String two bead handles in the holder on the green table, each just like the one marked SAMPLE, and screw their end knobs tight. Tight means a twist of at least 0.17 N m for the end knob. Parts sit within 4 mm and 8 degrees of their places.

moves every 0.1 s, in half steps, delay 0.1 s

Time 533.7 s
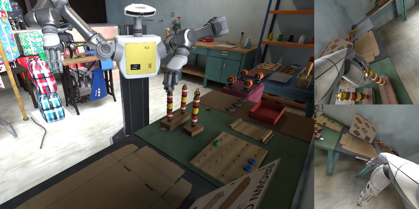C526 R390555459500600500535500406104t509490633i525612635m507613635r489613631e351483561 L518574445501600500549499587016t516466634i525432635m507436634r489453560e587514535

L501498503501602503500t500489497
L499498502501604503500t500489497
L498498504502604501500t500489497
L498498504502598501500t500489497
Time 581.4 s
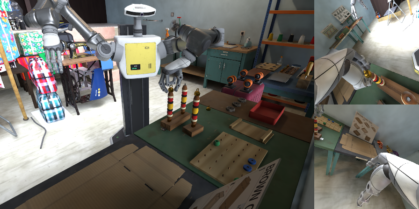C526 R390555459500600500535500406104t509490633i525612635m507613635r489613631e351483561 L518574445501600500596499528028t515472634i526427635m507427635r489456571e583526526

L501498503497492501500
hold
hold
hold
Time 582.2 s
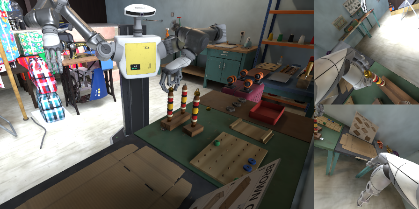C526 R390555459500600500535500406104t509490633i525612635m507613635r489613631e351483561 L518574445500600499591500541028t515472634i526427635m507427635r489456571e585524529

Lt500497500i500504500m500503500
Lt501496500i500505500m500505500
Li500505500
Lt501497500i500506500m500505500
Lt500501500i500505500m500505500
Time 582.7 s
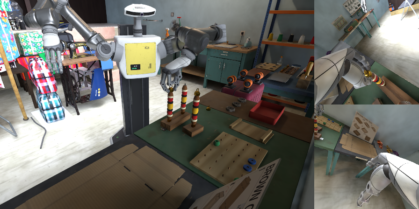C526 R390555459500600500535500406104t509490633i525612635m507613635r489613631e351483561 L518574445500600499591500541021t515469634i526432636m507431635r489456571e585523529

Li500506500m499500500
Lt500494499i499503499m500502499
Lt502480494i498507497m499507496r500500498
Lt503469489i497511495m499513494r500500497
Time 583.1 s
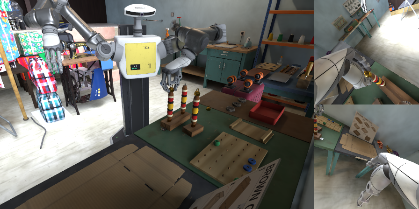C526 R390555459500600500535500406104t509490633i525612635m507613635r489613631e351483561 L518574445500600499591500541019t515469634i526436636m507433635r489456571e585523529

Lt502477492i498510496m499510495r500500497
Lt502479493i498511496m500511496r500500497
Lt502479493r500500497
Lt501479493r500500497
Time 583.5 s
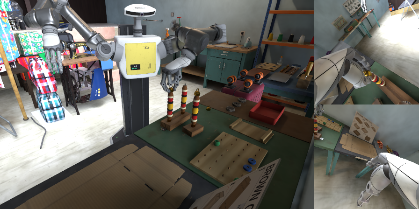C526 R390555459500600500535500406104t509490633i525612635m507613635r489613631e351483561 L518574445500600499591500541016t516466634i525435635m506434635r489456568e585524529

Lt501479493r500500497
Lt501479493r500499497
Lt501479493r500499497
Lt501479493r500499497
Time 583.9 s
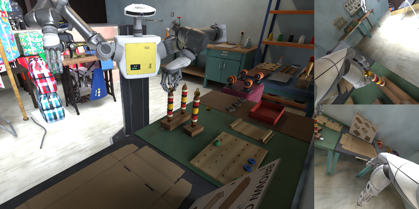C526 R390555459500600500535500406104t509490633i525612635m507613635r489613631e351483561 L518574445500600499591500541016t516467634i525436635m507434635r489456563e585524529

Lt501479493r500499498
Lt501479493
Lt500489497i499505498m500506498
Lt500499500i500501500m500501500r500501501
Lt500501500i500499500m500499500
hold
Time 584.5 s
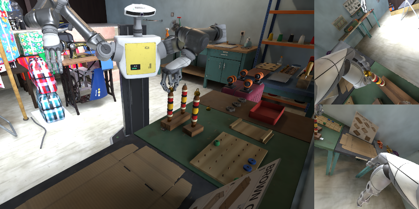C526 R390555459500600500535500406104t509490633i525612635m507613635r489613631e351483561 L518574445500600499591500541017t516467634i525435635m507433635r489455561e585523529

Lt500500499i500499500m500499500
Lt500500499i500499500m500499500
Lt499503500i500496500m500496500
Lt499504500m500495500
Lt500503500m500497500
Lt500501500i500497500r500501504
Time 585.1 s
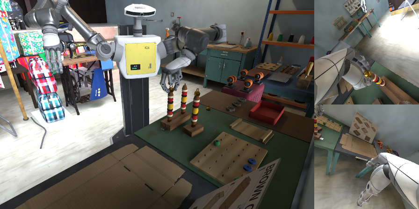C526 R390555459500600500535500406104t509490633i525612635m507613635r489613631e351483561 L518574445500600499591500541025t515471634i526431635m507429636r489455562e585523529

Lt500499501r500501506
Li500498500r500501506
Lr500500505
Lr500500504
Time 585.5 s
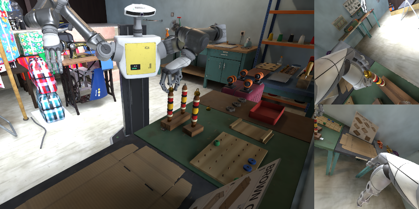C526 R390555459500600500535500406104t509490633i525612635m507613635r489613631e351483561 L518574445500600499591500541028t515472634i526428635m507428636r489457567e585523529

hold
L503498504
hold
hold
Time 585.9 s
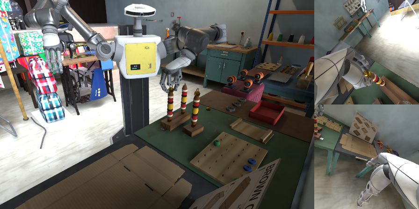C526 R390555459500600500535500406104t509490633i525612635m507613635r489613631e351483561 L518574445500600499591500541028t515471635i526428636m507428636r489457571e585523529

hold
Lt501495500i500504500m500504500
Lt501494500i500505500m500505500
Lt501494500i500505500m500506500
Lt501494500i500506500m500506500
Lt500500499i500506500m500500499
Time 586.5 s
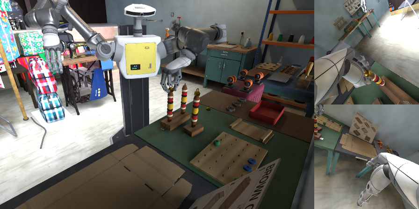C526 R390555459500600500535500406104t509490633i525612635m507613635r489613631e351483561 L518574445500600499591500541020t516467635i526432636m507431636r489457571e585524529

Lt501492498i499503499m500504498
Lt502479493i498507497m500509496r500500498
Lt504468488i498512495m499514494r500500497
Lt503475491i498511496m499512495r500500497
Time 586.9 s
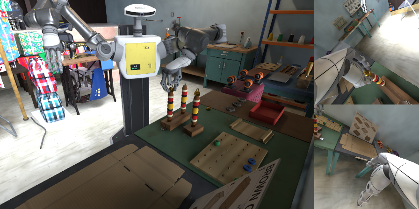C526 R390555459500600500535500406104t509490633i525612635m507613635r489613631e351483561 L518574445500600499591500541017t516467635i525434636m507433635r489457571e585524529

Lt502477492r500500497
Lt502478492r500500497
Lt502477492r500500497
Lt502477492r500500497
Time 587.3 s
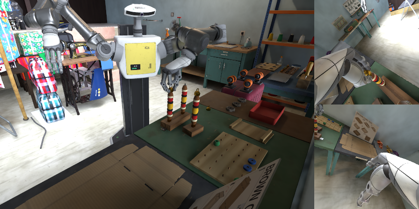C526 R390555459500600500535500406104t509490633i525612635m507613635r489613631e351483561 L518574445500600499591500541016t516465634i525434635m506433635r489457567e585524529

Lt502477492r500499497
Lt502477492r500499497
Lt502477492r500499497
Lt502477492r500499498
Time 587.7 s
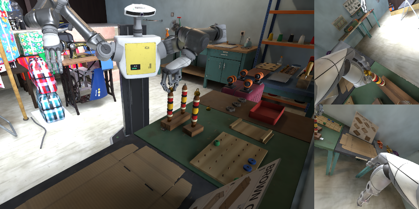C526 R390555459500600500535500406104t509490633i525612635m507613635r489613631e351483561 L518574445500600499591500541016t516465634i525434635m506433635r489456563e585524529

L501498503500506500500t501477492
L501498503503520499500t501477492r500498499
L501498503503532499500t501477492
L502498501500538500500t501476491i498512496m500513495
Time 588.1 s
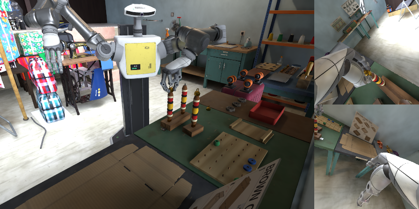C526 R390555459500600500535500406104t509490633i525612635m507613635r489613631e351483561 L518574445500600499592500538016t516465634i525434635m506433635r489455561e584525528

L501498503500540500500t502473489i498514495m500514494
L501498503500542500500t502471489m500514494e462516468
L501498503500532500500t502468486i498516493m500515493
L501498503501518498500t502469487
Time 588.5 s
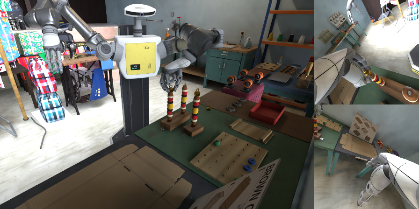C526 R390555459500600500535500406104t509490633i525612635m507613635r489613631e351483561 L518574445500600500600500508015t516465634i526433636m506434635r489453560e579529522

Lt502469487m500514494
Lt502469487i496518493m500513494
Lt502469487m500512494
Lt502469487
Lt501472489i497517494m500511495
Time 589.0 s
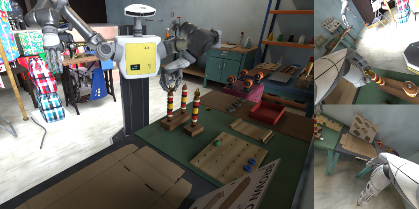C526 R390555459500600500535500406104t509490633i525612635m507613635r489613631e351483561 L518574445500600500600500500014t516464634i526433635m506436635r489453560e577530521

Lt500485496i499509498m500505498
Lt500499500i501500500m500500501
Lt500501500i500499500m500499500
hold
Lt500500499i499499499m500499499
Lt500500499
Lt499504500i500495500m500495500
Lt499507500i500493500m501492500r500502505
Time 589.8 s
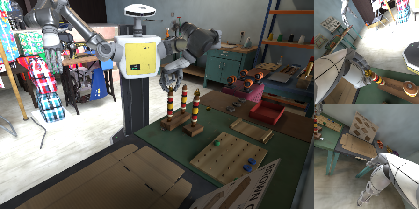C526 R390555459500600500535500406104t509490633i525612635m507613635r489613631e351483561 L518574445501600500600499500020t516467634i526430635m506433635r489453560e577530521

Lt499506500i500495500r500503507
Lt500503500i500499500m501497500r500503507
Li500502500r500501506
Lt500499500r500500504
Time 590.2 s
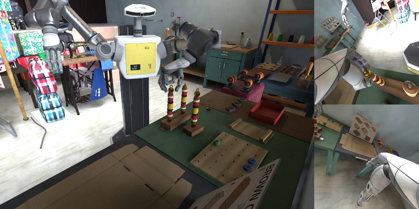C526 R390555459500600500535500406104t509490633i525612635m507613635r489613631e351483561 L518574445501600500600499500032t515473634i526425635m507426635r489457567e577530521

Lr500500503
hold
hold
L501484503t499504500i500496500m500496500
L501468503
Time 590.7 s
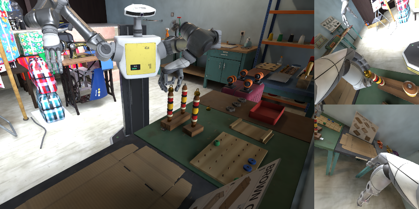C526 R390555459500600500535500406104t509490633i525612635m507613635r489613631e351483561 L518574445501600500600499500030t515473634i526426635m507426635r489457571e577530521

L502450505500496500500
L508436511500490500500t500501500
L529426523499480502500e526456533
L551424538499470502500
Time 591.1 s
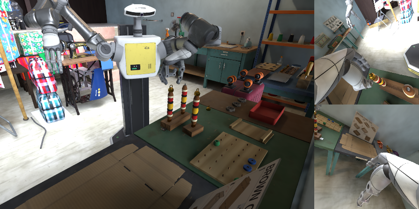C526 R390555459500600500535500406104t509490633i525612635m507613635r489613631e351483561 L519563445500600500600500505038t514476634i526422635m507422635r489457571e577526522

L574436554500462500500
L586452561500460500500
L592478567500460500500e579478598
L594502568500460500500e577486604
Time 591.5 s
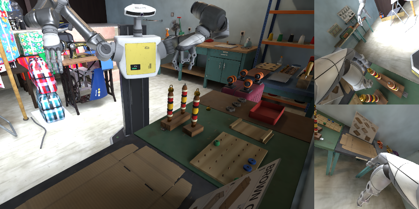C526 R390555459500600500535500406104t509490633i525612635m507613635r489613631e351483561 L534551456500600500595500531038t514476634i526422635m507422635r489457571e590517537

L592526567502460501500e571498605
L589544563501460503500e562508601
L583560558499460502500
L576570554500460500500
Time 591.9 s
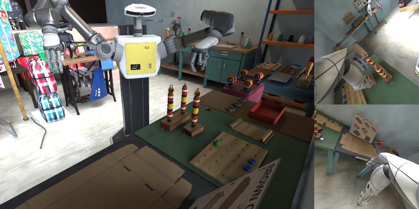C526 R390555459500600500535500406104t509490633i525612635m507613635r489613631e351483561 L550556467500600500584500554038t514476634i526422635m507422635r489457571e605515559

L569578551500460500500
L563586548500460500500
L559592544500460500500
L554596539500460500500e518518560
